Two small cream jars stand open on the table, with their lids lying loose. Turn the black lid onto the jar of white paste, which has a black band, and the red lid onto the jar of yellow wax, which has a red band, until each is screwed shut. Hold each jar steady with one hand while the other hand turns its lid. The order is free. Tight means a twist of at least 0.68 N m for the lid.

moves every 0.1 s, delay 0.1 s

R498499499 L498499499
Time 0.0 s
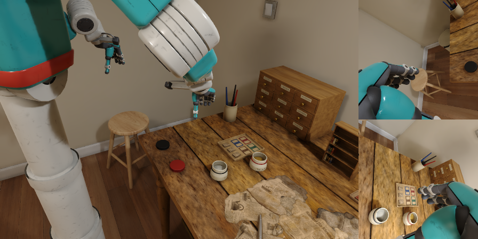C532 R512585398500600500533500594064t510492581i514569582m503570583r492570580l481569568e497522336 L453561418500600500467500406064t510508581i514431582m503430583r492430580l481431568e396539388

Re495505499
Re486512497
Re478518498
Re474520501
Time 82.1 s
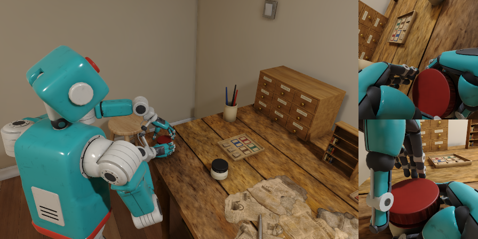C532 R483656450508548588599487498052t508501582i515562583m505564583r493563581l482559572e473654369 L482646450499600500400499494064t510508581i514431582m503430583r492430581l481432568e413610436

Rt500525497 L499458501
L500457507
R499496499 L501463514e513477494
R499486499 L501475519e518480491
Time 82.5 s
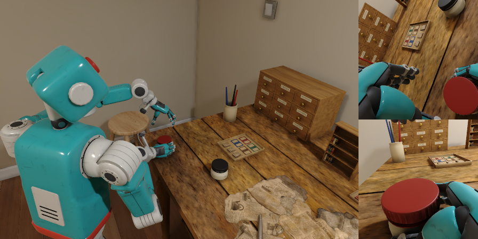C532 R483656450508548587599487499052t509501582i515562583m504564583r492563580l482559572e473654369 L482629452499600500400499494064t510508581i514431582m503430583r492430581l481431568e414601436

R503474498t502525497i498486500r500495501e509497509 L500487517e517488490
R510464496e514494511 L499494509
R522466493t505525497e518493506
R538481489500501500500e525493494
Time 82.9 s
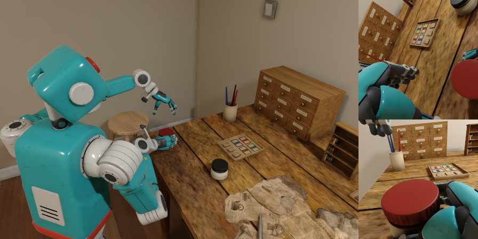C532 R486645449508548587599487498052t508501582i514561583m503564583r492563581l482560572e476653371 L483624459499600500400499494064t510508581i514431582m503430583r492430581l481431568e420595433

R549493485500502500500r500497500e530491484
R554497483500502500500e531488480
R554498484500502500500e529485479
R553499484500502500500e526484481
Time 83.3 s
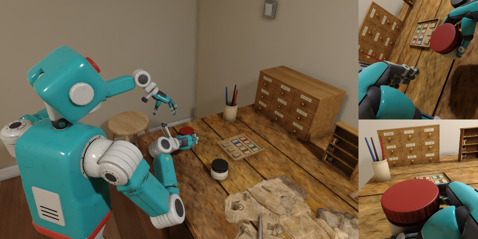C532 R508642443509548587599487496052t510501582i514561583m503563583r492562580l482559572e488649365 L484624458499600500400499494064t510508581i514431582m503430583r492430581l481431568e420595433

R553500484500503500500e523483483 L497500498
R554500484e521482486
R554499484500502499500e519481489
R553499483500503499500e518481492
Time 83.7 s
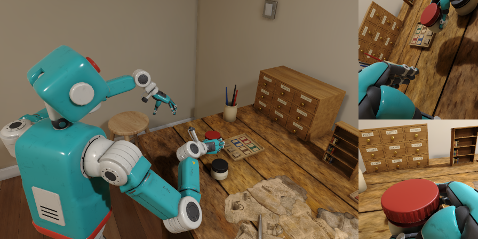C532 R532642436512548587599487494052t510501582i514561583m503563583r492562580l482559572e499641356 L483624459499600500400499494064t510508581i514431582m503430583r492430581l481431568e420595433

R553499484
R553499484499502500500
R552501484499502500500
R551505484500502500500
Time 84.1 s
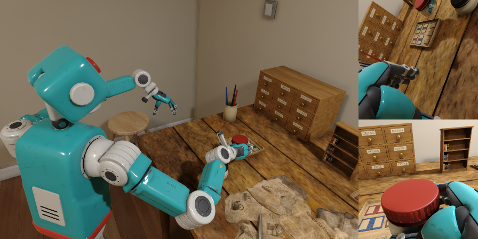C532 R555642430514549586599487491052t510501582i514561583m503563583r492562580l482559572e506633353 L484624459499600500400499494064t510508581i514431582m503430583r492430581l481431568e420595433

R542513486
R525526490500502500500
R509532495
R499527498
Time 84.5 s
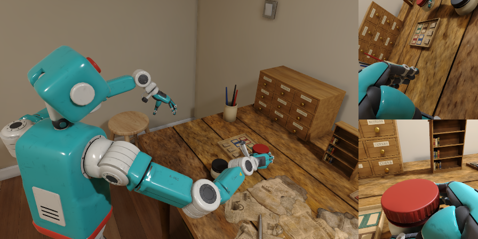C532 R571651425516549586599488488052t510501582i514561583m503563583r492562580l482559572e510628359 L484624459499600500400499494064t510508581i514431582m503430583r492430581l481431568e420595433

R497516499
R497506499
R497501499
hold
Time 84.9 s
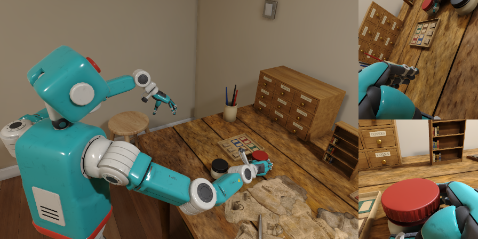C532 R571657425516549586599487488052t512501582i514562583m503563583r492562580l482560572e508631362 L483624459499600500400499494064t510508581i514431582m503430583r492430581l481431568e420595433

hold
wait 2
L497500497
Rt498525497r500497500
hold
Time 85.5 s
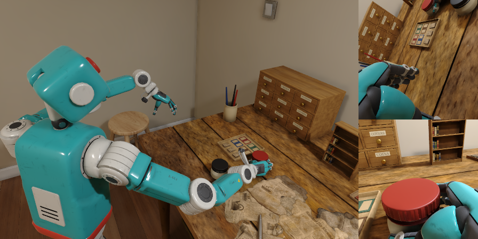C532 R571657425516549586599487488052t512501582i514562583m503563583r492562580l483560572e508631363 L483624458499600500400499494064t510508581i514431582m503430583r492430581l481431568e420595433

hold
R498498499
hold
hold
hold
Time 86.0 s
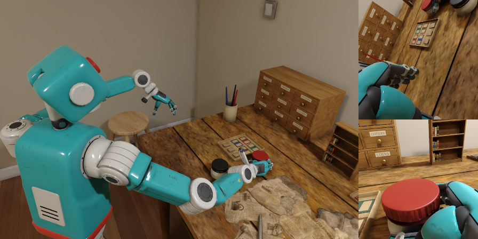C532 R571657425516549586599488488052t512501582i514562583m503563583r492562580l482560572e508631363 L483624458499600500400499494064t510508581i514431582m503430583r492430581l481431568e419595433

Rt497525497
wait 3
Rt498519499i500489501m500495500
Rt499507500i500496500m500498500r500499500
Rt500499500i500501500m500501500r500501500l500501500
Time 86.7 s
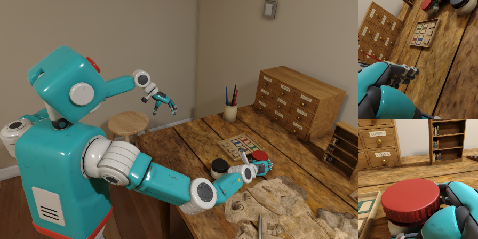C532 R571657425516549586599488488053t511500582i514562583m503563583r492562580l482559572e508631363 L483624458499600500400499494064t510508581i514431582m503430583r492430581l481431568e419595433

Rt500497500i500503500m500503500r500504500l500503499
Rt500495500i500505500m500505500r500506500l500505498
Rt499492499i500506500m500505500r500506500l500507497
Rt499494499i500505499r500504500l499506497
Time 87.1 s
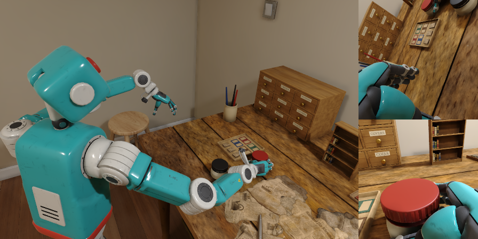C532 R571657425516549586599488488062t511496582i514567582m503567583r492567580l482563570e508631363 L483624458499600500400499494064t510508581i514431582m503430583r492430581l481431568e419595433

Rt499498500m499502500l499505498
R497497497
R496494489i500501500
R494488481
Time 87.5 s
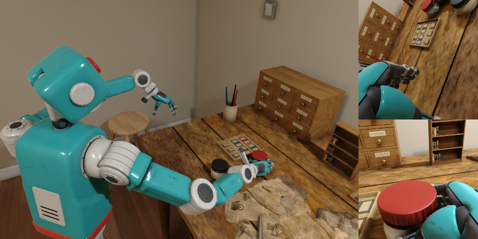C532 R571656424516549586599488488064t510492581i514569582m503570583r492570580l482569568e508631362 L483624458499600500400499494064t510508581i514431582m503430583r492430581l481431568e419595433

R493476476
R493466476
R494464483
R496469491i500499500
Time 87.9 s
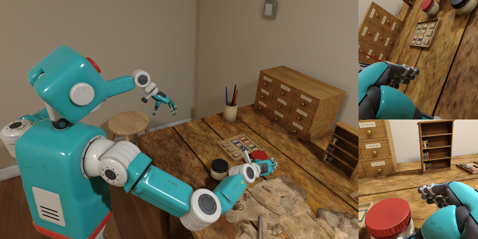C532 R569646415516549586599487488064t510492581i514570582m502570583r492570580l482569567e509627349 L483624458499600500400499494064t510508581i514431582m503430583r492430581l481431568e419595433

R497482496
hold
hold
hold
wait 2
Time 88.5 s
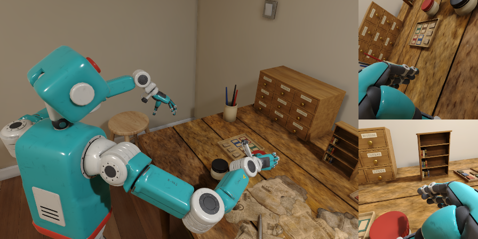C532 R569640414516549586599488488064t510492581i514569582m502570583r492570580l482569567e510622345 L483624458499600500400499494064t510508581i514431582m503430583r492430581l481431568e419595433

R497498498
hold
hold
hold
R492492496
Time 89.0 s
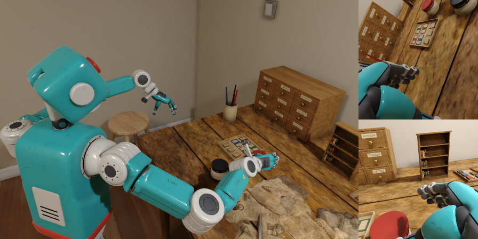C532 R569639414516549586599488488064t510492581i514569582m502570583r492570580l482569567e510622345 L483624458499600500400499494064t510508581i514431582m503430583r492430581l481431568e419595433

R486484493
R480477490
R477474488
R479475489
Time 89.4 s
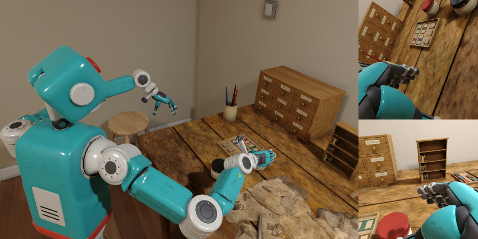C532 R563632411516549586599488488064t510492581i514569582m502570583r492570580l482569567e508622340 L483624458499600500400499494064t510508581i514431582m503430583r492430581l481431568e419595433

R483479491
R490488495
hold
R498498499
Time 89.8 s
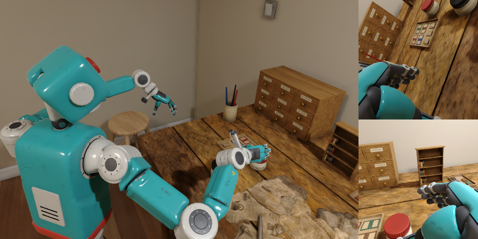C532 R557626408516549586599488488064t510492581i514569582m502570583r492570580l482569567e505622335 L483624458499600500400499494064t510508581i514431582m503430583r492430581l481431568e419595433

hold
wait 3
R499499500
R500499501
hold
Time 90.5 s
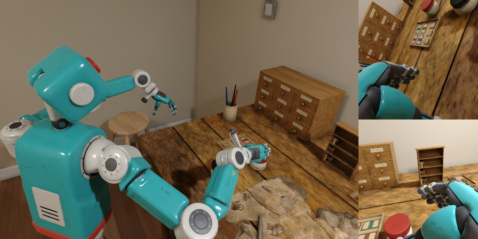C532 R557626408516549586599488488064t510492581i514569582m502570583r492570580l482569567e505622335 L483624458499600500400499494064t510508581i514431582m503430583r492430581l481431568e419595433

hold
hold
hold
hold
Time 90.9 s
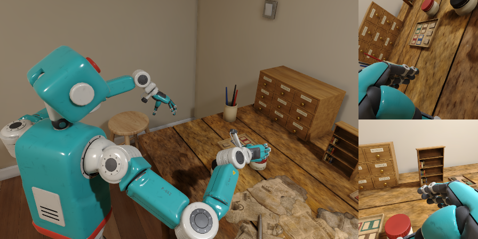C532 R558626408516549586599488488064t510492581i514569582m502570583r492570580l482569567e506622336 L483624458499600500400499494064t510508581i514431582m503430583r492430581l481431568e419595433

R498499499
hold
hold
hold
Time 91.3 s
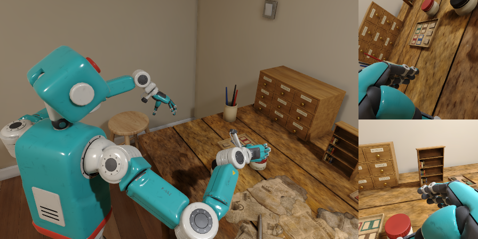C532 R558626408516549586599488488064t510492581i514569582m502570583r492570580l482569567e506622335 L483624458499600500400499494064t510508581i514431582m503430583r492430581l481431568e419595433

done
